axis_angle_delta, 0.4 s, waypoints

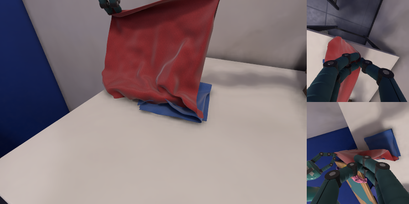R 521 57 208, 1 70 -71, -34 -66 -66, 0, tips 0 3 142, 12 0 146, -12 3 148. L 523 306 175, 10 -5 -99, 96 25 8, 0, tips 0 6 146, 12 -5 147, -12 -4 148. Base. Head 26 35. Camera 187 38 192, 73 36 -58, 44 -90 0

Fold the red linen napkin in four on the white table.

right position: 1.8 0.0 -1.5; rotation: 0.54 -0.72 -0.44 0.1; thumb: 0.0 1.6 -1.0; index: 0.0 -1.6 -0.9; middle: 0.0 -2.1 -1.2
left position: 1.7 0.0 -1.6; rotation: 0.73 -0.48 0.48 0.1; thumb: 0.0 -1.2 -0.6; index: 0.0 0.9 -0.4; middle: 0.0 1.1 -0.5
base: 0.0 0.0 0.0
